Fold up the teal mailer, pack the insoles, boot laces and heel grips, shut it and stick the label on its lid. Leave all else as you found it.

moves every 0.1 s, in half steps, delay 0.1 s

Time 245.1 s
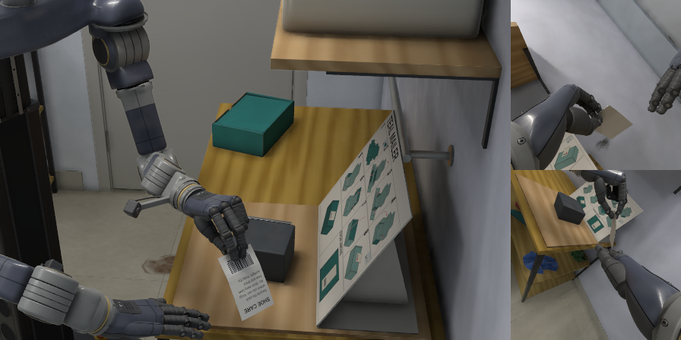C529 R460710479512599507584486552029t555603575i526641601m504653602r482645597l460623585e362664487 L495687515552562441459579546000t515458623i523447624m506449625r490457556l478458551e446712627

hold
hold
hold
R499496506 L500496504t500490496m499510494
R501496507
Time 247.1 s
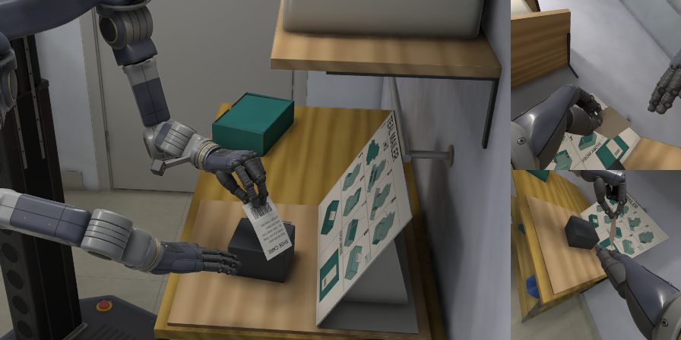C529 R474710526511599509578486561029t555603575i526640601m504653602r482645597l460623585e376664523 L505687565559562447454579541000t515459623i523447624m504449625r490457556l478458551e444712672

B462553528
B461555529
B460557529
Ri500499500 B459558529
Ri501503496 B459558530
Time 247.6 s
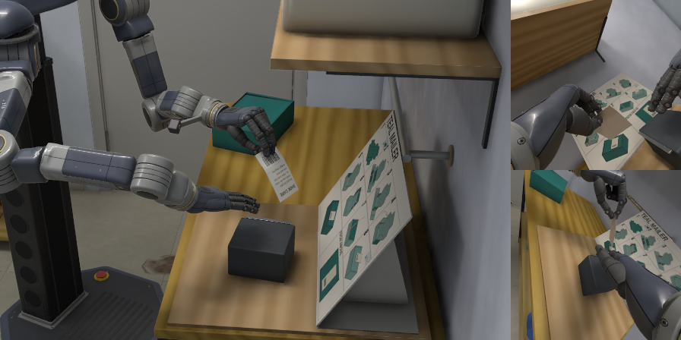C529 R482710574510599510571486569029t555603575i526640601m504653602r482645597l460623585e385664561 L509687617564562454450579536000t515459623i523447624m504449625r490457556l478458551e437712716

B459557530
L497498501 B460556529
Lt499489496i498508496 B461554528
B463552527
Ri500499500 B465550525
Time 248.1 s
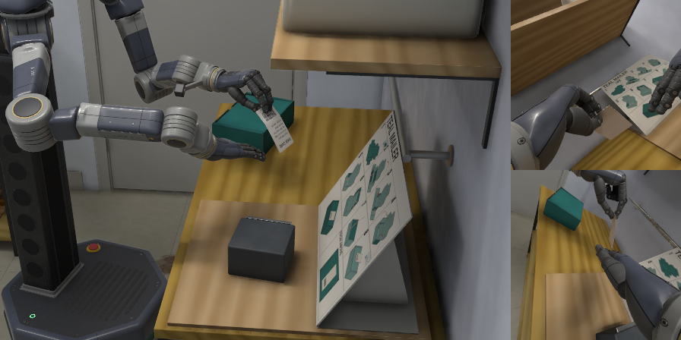C529 R485710623509599511563486577029t555603575i527641600m504653602r482645597l460623585e390664599 L506687669569562461446579530000t514459623i523448624m504449625r490457556l478458551e424712759

B468547524
Ri500503496 B470543522
B473538520
B477533517
B481528514
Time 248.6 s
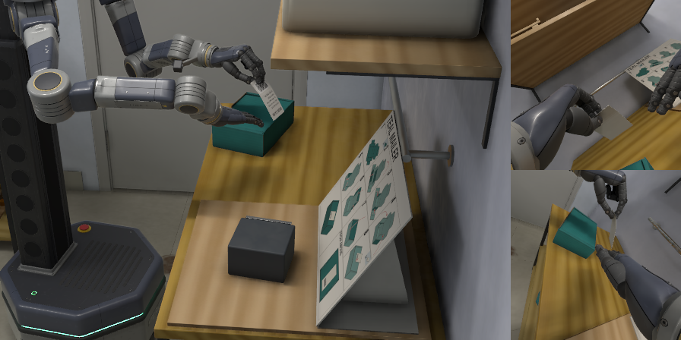C529 R484709660508599511556486582029t555603575i526640601m504653602r482645597l460623585e391664628 L501687707572561467444579525000t514459623i523448624m504449625r490457556l478458551e412712790

B484523512
B488518509
B492512506
hold
hold
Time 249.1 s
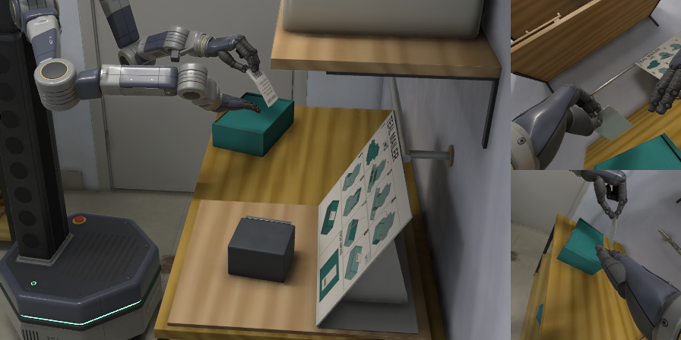C529 R482709674508599511554486583029t555603575i526641601m504653602r482645597l460623585e391664639 L499687721573561469443579524000t514459623i523448624m504449625r490457556l478458551e407712801

hold
hold
hold
hold
hold
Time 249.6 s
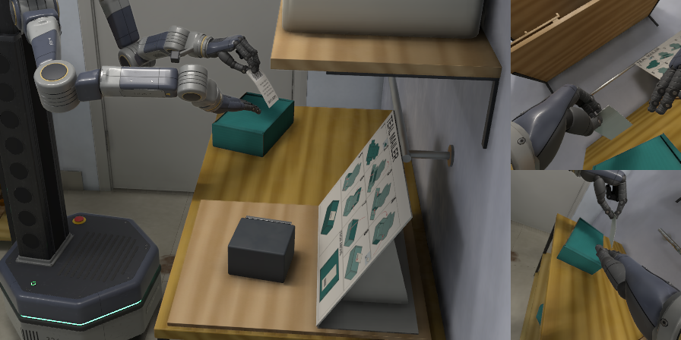C529 R483710673508599512554486583029t555603575i526641601m504653602r482645597l460623585e391664638 L499687720573562469443579524000t514459623i523448624m504449625r490457556l478458551e407712801

hold
hold
Ri500499500
R498498504i500503496
R507496530499504506500 L496524504500498500500
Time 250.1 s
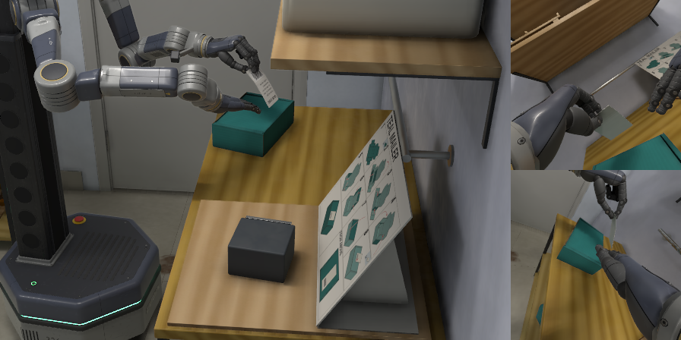C529 R483710673508599512554486583028t555603575i526639603m504653602r482645597l460623585e391664638 L499687720573562469443579524000t514459623i523448624m504449625r490457556l478458551e407712801

R520494568499508515500 L492560507
R524494581497508519500e556476522 L492566507498498499500
R523496574497506514500e554476522 L494546508
R520498564496504512500i500499500 L487532509
R513502558496504512500i501503496 L477530511i498507498
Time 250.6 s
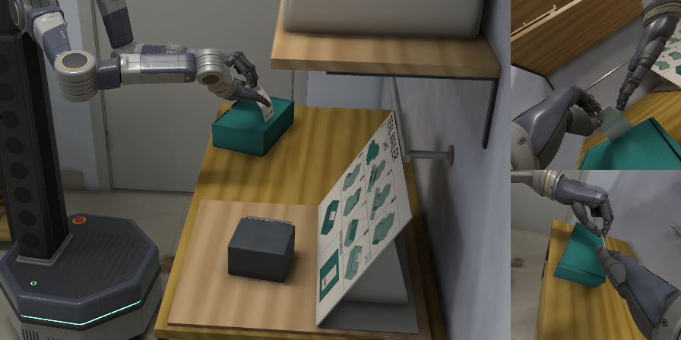C529 R488709691494599510560496580029t555603575i526640601m504653602r482645597l460623585e403659644 L497701722573561470443579523000t514460623i523448624m504450625r490457556l478458551e399714803

R506512541i501503496 L472528511
R500526518499502502500i501504496 L474530512
R496536503i500503496 L478530509m501508495
R498538499i500503496e504514506 L482532509
R499536502i500503496 L487528507
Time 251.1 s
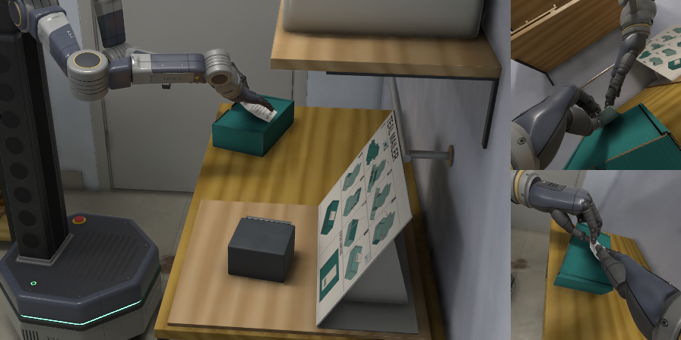C529 R489717696491599509561499579030t555603575i527643598m504653602r482645597l460623585e406661647 L491709724573561470443579523000t514460623i522448624m506450624r490457556l478458551e391716807

R499532502i500501499 L490522506m500507496
R497528501 L494514504
R496524500i500499501
R495520497
R494520495 Lt500489496i500506497m499506497
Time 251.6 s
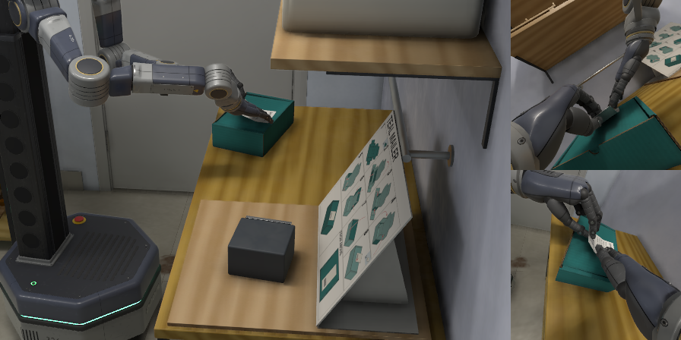C529 R489724695491599509561499579031t555603575i527643597m505654601r482645597l460623585e406665648 L490713725573561470443579523000t514460623i522448624m506450624r490457556l478458551e389716807

R495516497 Lt500495499i500502499m500503499
R496510498m499497504 Lt500501500i500499500m500500499
Rm499496505r500497504 Lt500502500i500498500m500499500
Rm499495506 Lt500503499i500497500m500497499
Rr499496505 Lt500504500i499496500m500496500
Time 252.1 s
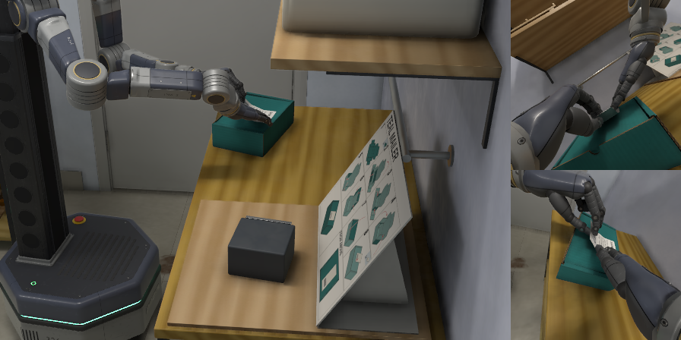C529 R489726695493599510561496579032t555603575i527643597m505656598r483647595l460623585e405667648 L490713725573561470443579523000t514462623i522447624m506448625r490457556l478458551e390716807

Rm498495506 Lt500508500i500493500m500491500r500501502l500501501
Rm498494507 Lt500509501i501493501m500492501r500502506l501502505
Rm498493508r499496505 Lt500508501m500494501r500502504l500502503
Lt500506501m500497501r500503504l501502505
Rm498492508 Lr500502504l500500503
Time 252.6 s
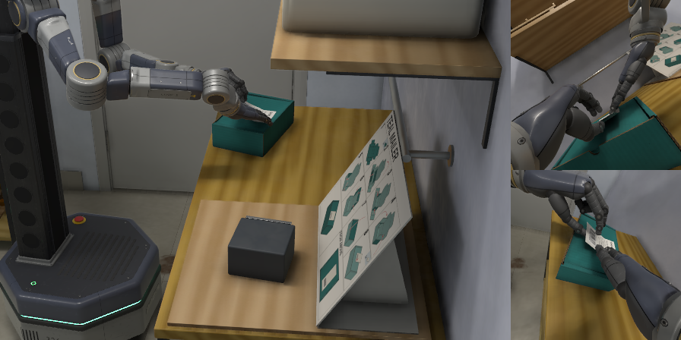C529 R489725695493599510561496579031t555603575i527643597m505656599r483647596l460623585e405667648 L490713725573561470443579523017t515471624i523439625m507439625r490459560l478460554e390716807

Rm498492509r499495505
Rm498492509 Ll500500502
Rm498492509 L494500504t500499500r500500502
L488500505
Rm498491509 L479500510t500498500r500499501l501500501
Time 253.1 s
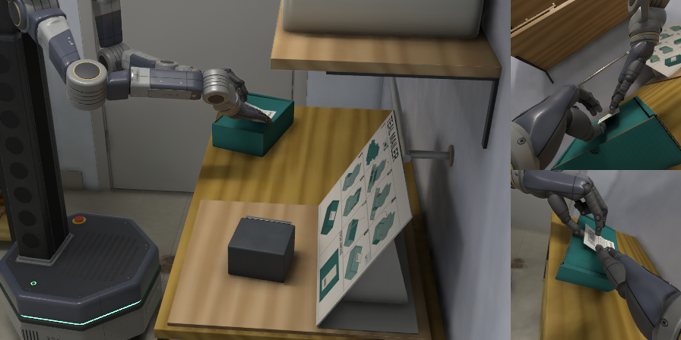C529 R489725695494599511561495579031t555603575i527643597m505654601r483645597l460623585e405667648 L489713725573561470443579523019t516472625i523438625m507438626r490461565l478461558e389716808

Rr499496504 L471500512r500499501
L462498517502500501500t499499500
Rm494492508r496497503 L453490521503500504500t498502500i501498500m500498500
R502496496494502504500m493493508r496496504 L463486524504504511500t499510500i501489500m500490500
R505480498495500497500m493493507 L483480525507510517500t500516500i500483500m500483500
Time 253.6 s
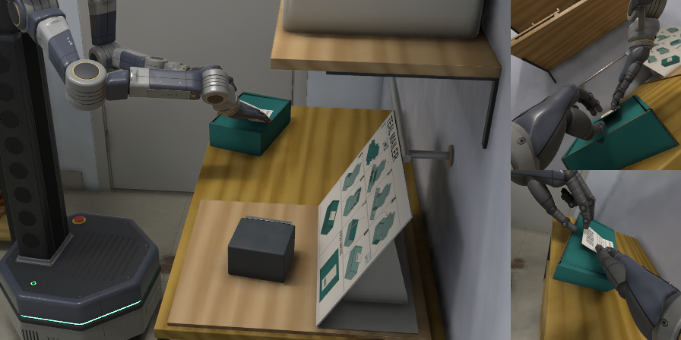C529 R488725696494599511560495580030t555603575i527643597m507653603r483644599l460623585e405668648 L480712729572563471442578524019t515472625i524437625m507437626r490460566l479460559e382717811

R509474509497498492500m494494506r498499501 L496472530509514518500t500513500i500485500
R510488530500496487500m497495504r501503497e502498501 L504466538508514515500
R510504547503496481500m502505495r502504496 L508464542508514515500
R506522546504496484500m504507493 L516460548508516515500
R500540522m504508492r501502498 L526452560510518516500
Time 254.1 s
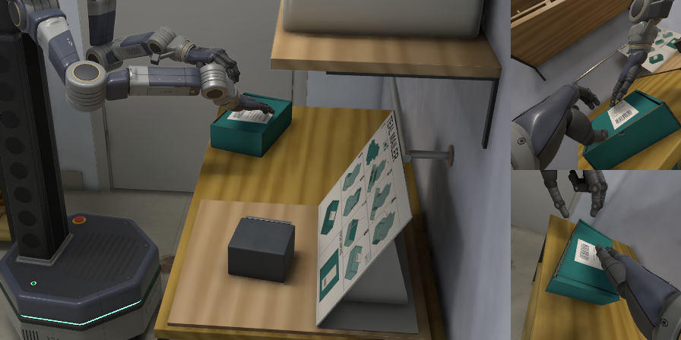C529 R492724703507599511556487582028t555603575i527643597m502650606r482644598l460623585e404670648 L481703740556577468434564538050t515486625i524421625m507421626r490460566l479460559e381717810

R496544503499500497500 L533446568513520518500
R497526496 L534444571513522518500
R496502498m500498503 L526452560510518516500
R500472504r500498502e510478494 L512476533506510510500
R492456512m500496505r500498503e506470487 L502494510
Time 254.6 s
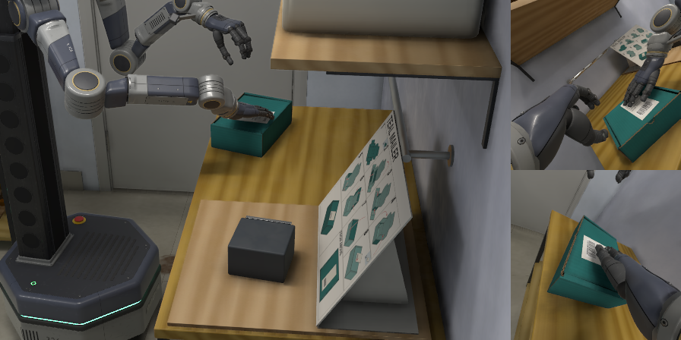C529 R492727703509599512556485582031t555603575i527644597m505655601r483645597l460623585e403672649 L489691756539586469433550554050t515486625i524421625m507421626r490460566l479460559e401714808

R466470519m500498502r500499501e487482482
R443490525e469496478
R435500528m500501499e463502479
R446510522r500501499e469508487
R470532510e480518499 L500500500
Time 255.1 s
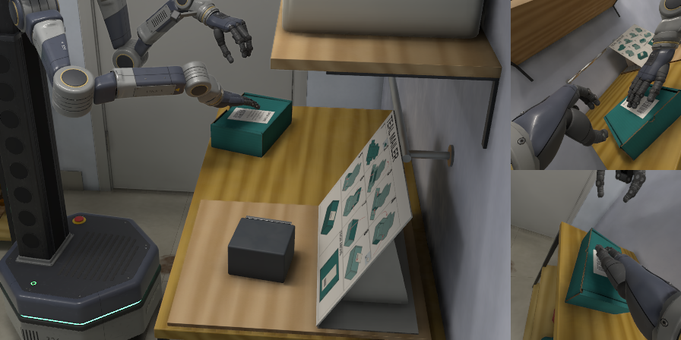C529 R480724709508599511556486582030t555603575i527643597m505653602r483644598l460623585e397670644 L488691756539587469433550554050t515486625i524421625m507421626r490460566l479460559e401714808

R487542498e490524506
R497526496e497514505
R497500501m499499500e504500502
R500470504m499498502e512478495
R497456492m499497503
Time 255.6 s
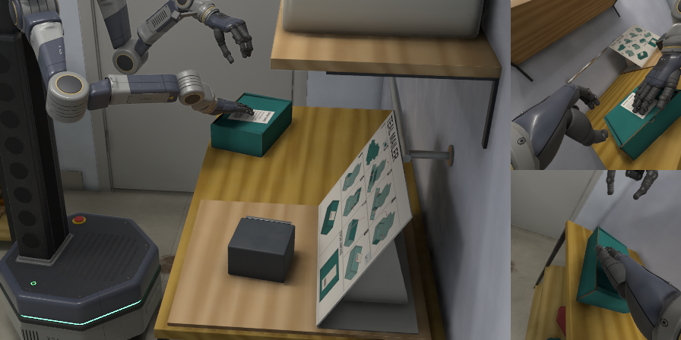C529 R478727709508599512556486582031t555603575i527643597m504655600r483645597l460623585e394672644 L488691755539587469433550554050t515486625i524421625m507421626r490460566l479460559e401714808

R480472454
R468502435
R476532454e466522496
R489542486e488520505
R498526499e500510504
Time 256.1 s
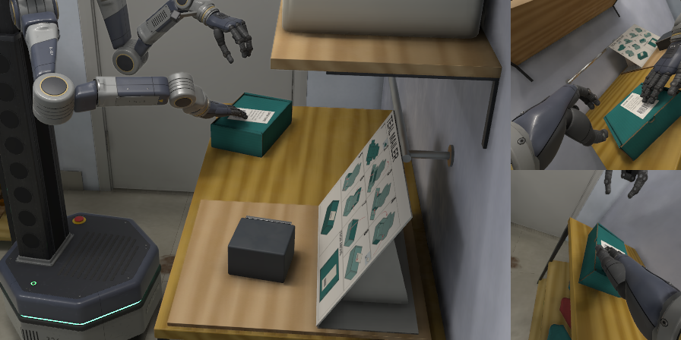C529 R473728699508599511556486582030t555603575i527643597m504653602r483645597l460623585e387673641 L488691755539587469433550554050t515486625i524421625m507421626r490460566l479460559e401714808

R499500502m500499502e504498500
R502470505m500499502e512480495
R504446496m501498503e514464489
R509434464496500504500
R513434435494500504500m500499501
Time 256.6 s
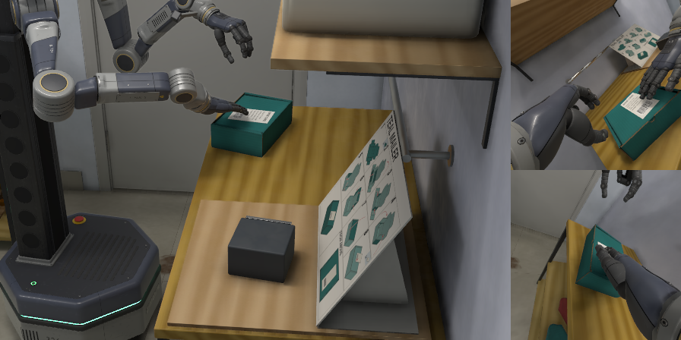C529 R475720696507599510556487582030t555603575i527643597m505654602r483645597l460623585e388668639 L489691755539587469433550554050t515486625i524421625m507421626r490460566l479460559e401714808

R514436424494500504500
R514436424493500505500e513452488
R513434426493500505500e516448490
R511444438e510460494
R505470469497500501500e505482498
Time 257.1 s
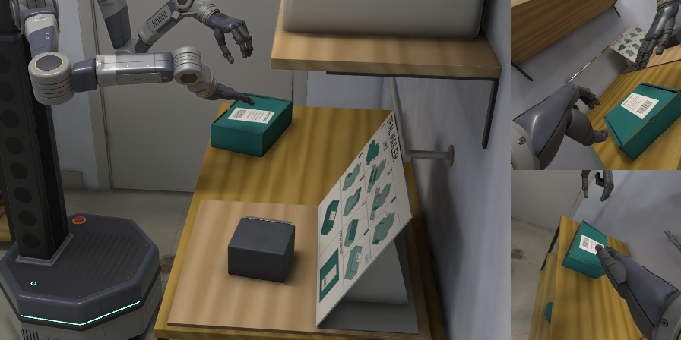C529 R478703675504600505556494583030t555603575i527643597m504653602r483645597l460623585e389657636 L489691755539587469433550554050t515486625i524421625m507421626r490460566l479460559e401714808

hold
hold
hold
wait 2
R497500501
hold
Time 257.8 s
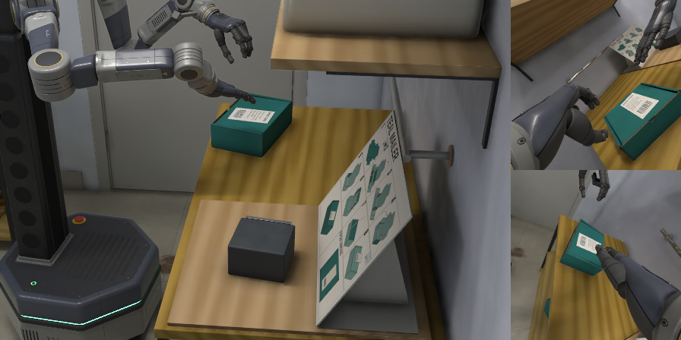C529 R479702674503600504556495583030t555603575i527643597m504653602r483645597l460623585e389656636 L488691755539587469433550554050t515486625i524421625m507421626r490460566l479460559e401714808

hold
R499500502
hold
hold
hold
hold
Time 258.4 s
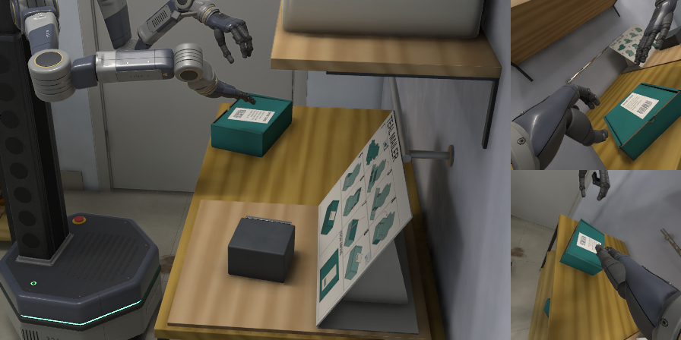C529 R479703674503600504556495583030t555603575i527643597m504653602r483645597l460623585e389656636 L488691755539587469433550554050t515486625i524421625m507421626r490460566l479460559e401714808

hold
hold
hold
hold
hold
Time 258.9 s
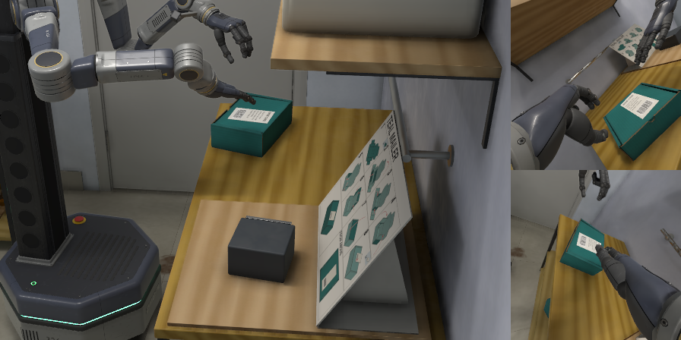C529 R479703674503600504556495583030t555603575i527643597m504653602r483645597l460623585e389656636 L488691755539587469433550554050t515486625i524421625m507421626r490460566l479460559e401714808

done
